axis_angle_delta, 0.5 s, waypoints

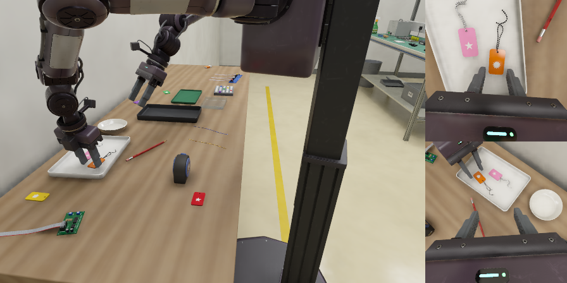R 481 78 154, 30 51 -81, 86 -50 0, 66. L 514 281 26, 2 -22 -97, -100 -8 0, 39. Base. Camera -82 790 456, 34 -82 -46, -92 -39 1

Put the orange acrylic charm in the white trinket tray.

right position: 0.0 0.0 0.0
left position: -0.6 0.8 4.8; rotation: 0.74 -0.59 0.31 1.9; gripper: 5.2
base: 0.0 0.0 0.0
